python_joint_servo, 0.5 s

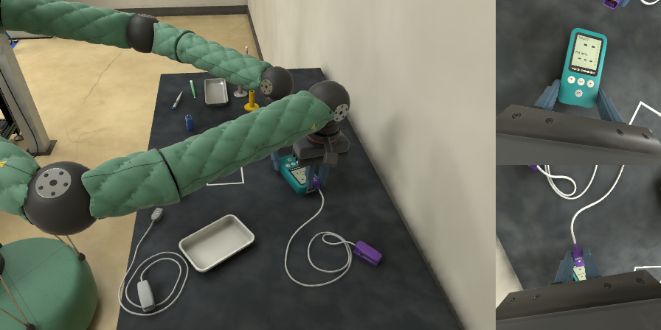R joints 76 27 -67 56 70 -96 -75, 1037 -279 922, 1 0 -100, -99 -17 0, 19. L joints 76 9 -78 58 85 -64 -26, 1005 -143 870, 15 -44 -88, -94 -33 0, 65. Torso joints 648. Camera 818 -919 1520, 7 76 -64, 100 -9 0
right.servo_j([1.334, 0.471, -1.163, 0.977, 1.216, -1.678, -1.303])
right.gripper.move(0.019)
left.servo_j([1.323, 0.162, -1.363, 1.014, 1.478, -1.125, -0.459])
left.gripper.move(0.065)
torso.move(0.648)

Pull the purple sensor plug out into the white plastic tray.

right.servo_j([1.225, 0.684, -1.079, 1.354, 1.240, -1.759, -0.619])
right.gripper.move(0.000)
left.servo_j([1.319, 0.162, -1.363, 1.012, 1.477, -1.121, -0.462])
left.gripper.move(0.054)
torso.move(0.650)
